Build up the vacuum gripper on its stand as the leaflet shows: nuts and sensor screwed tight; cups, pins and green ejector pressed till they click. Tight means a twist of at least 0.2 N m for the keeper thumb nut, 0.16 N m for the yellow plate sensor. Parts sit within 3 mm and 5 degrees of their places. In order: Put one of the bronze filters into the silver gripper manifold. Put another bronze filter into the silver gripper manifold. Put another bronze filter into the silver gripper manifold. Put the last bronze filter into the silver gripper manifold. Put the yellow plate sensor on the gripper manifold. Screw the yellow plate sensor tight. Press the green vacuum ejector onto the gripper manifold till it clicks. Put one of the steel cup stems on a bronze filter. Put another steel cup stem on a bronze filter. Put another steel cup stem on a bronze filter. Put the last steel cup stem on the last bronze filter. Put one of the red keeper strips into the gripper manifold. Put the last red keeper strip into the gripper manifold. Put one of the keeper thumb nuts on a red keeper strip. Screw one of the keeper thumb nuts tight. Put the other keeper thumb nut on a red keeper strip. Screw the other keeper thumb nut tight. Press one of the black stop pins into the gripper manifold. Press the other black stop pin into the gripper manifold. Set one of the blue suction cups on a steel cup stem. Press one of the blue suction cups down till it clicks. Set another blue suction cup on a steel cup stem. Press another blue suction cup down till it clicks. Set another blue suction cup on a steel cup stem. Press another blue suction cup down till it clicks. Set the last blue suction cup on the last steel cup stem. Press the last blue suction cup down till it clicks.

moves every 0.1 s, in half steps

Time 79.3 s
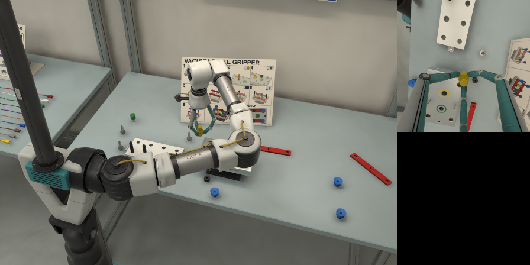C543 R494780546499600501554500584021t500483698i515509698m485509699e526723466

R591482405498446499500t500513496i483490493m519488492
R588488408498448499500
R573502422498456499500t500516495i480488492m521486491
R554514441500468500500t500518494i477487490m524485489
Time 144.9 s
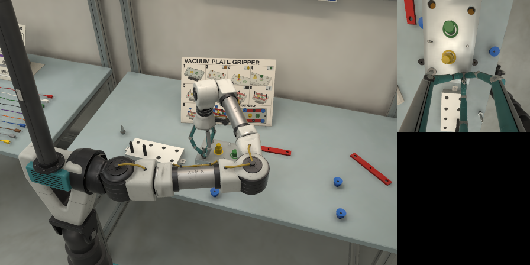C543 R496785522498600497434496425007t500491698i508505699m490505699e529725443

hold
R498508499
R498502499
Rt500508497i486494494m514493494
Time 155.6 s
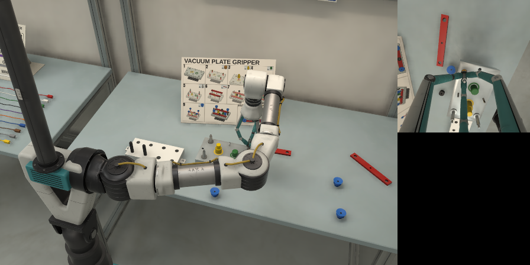C543 R541782532499600499444498417007t500491699i510506699m493504699e529724446

R496522499
R496524499
R496522499
R496514499
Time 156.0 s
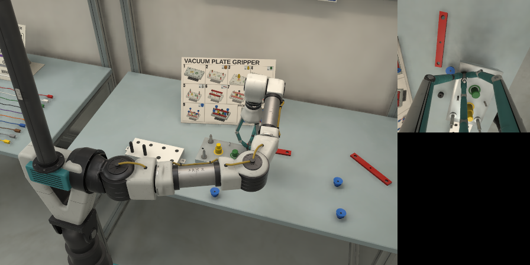C543 R541786532498600499444498417007t500491699i510506699m493504699e529725445

hold
hold
hold
hold
R498496499500498500500t500506498i489495496m509496496
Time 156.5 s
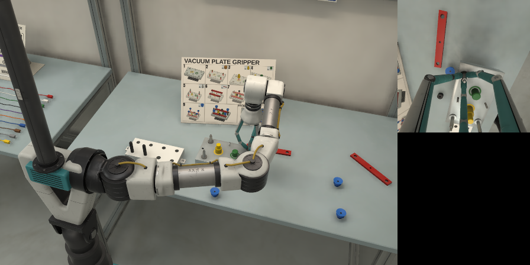C543 R541787532498600499444498417007t500491699i510506699m493504699e529725445

Rt500502500i496498499m503499499
Rt500499500i501500500m499500500
R496494499t500499500i501500500m499501500
R497480497t500498500i502501500m499501500
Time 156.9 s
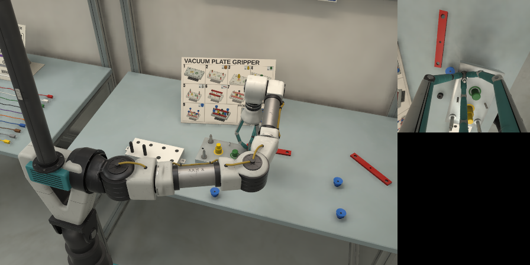C543 R541787532498600499445498417010t500489699i512507699m491505700e529725445

R497460497t500498500m498501500
R496434499t500494500i505503500m494503500e500480508
R496416499t500494500i504502500m494504500
R496414499i502501500
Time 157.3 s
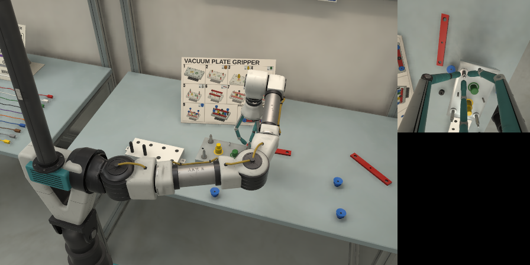C543 R541781532498600499445498416019t500485699i515509699m487507700e529723446

R496424499500502500500
R498448499
hold
hold
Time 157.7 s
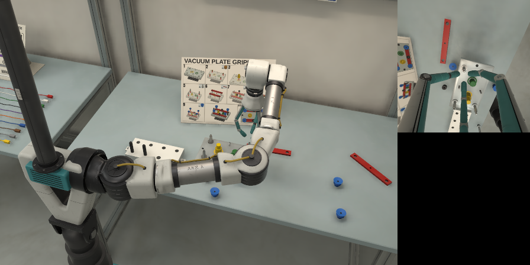C543 R541770532498600499444498417024t500482699i516510699m484509700e529721448

hold
R496496499
hold
hold
B500496501
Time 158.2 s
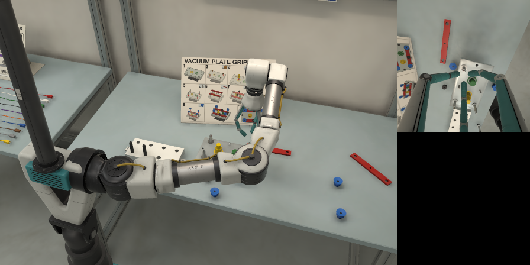C543 R541770532498600499444498417024t500482699i516510699m484509700e529720448

B500488502
B500479503
R506502495500500500500 B501471504
B501463505
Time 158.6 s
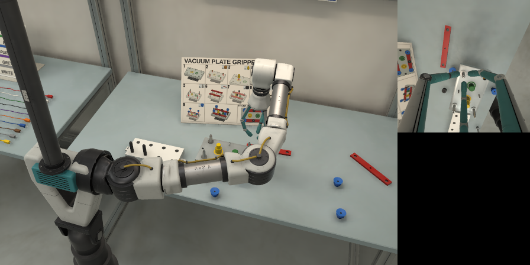C543 R549769531498600499445498416024t500482699i516510699m484510700e536721446

B501456506
B501450507
B501445508
B501441508
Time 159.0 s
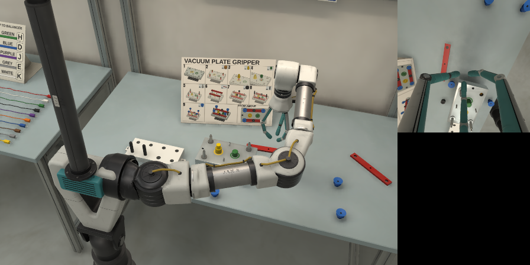C543 R568770528498600499447498415024t500482699i516510699m484510700e555721444

B501438509
B502436509
B502436509
B501436509
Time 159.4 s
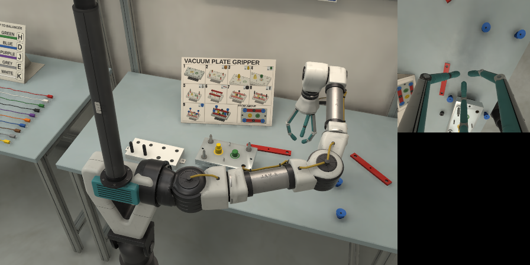C543 R592770525498600498449498414024t500482699i516510699m484510700e581721441

B501437509
B501439509
B502444508
B501449507
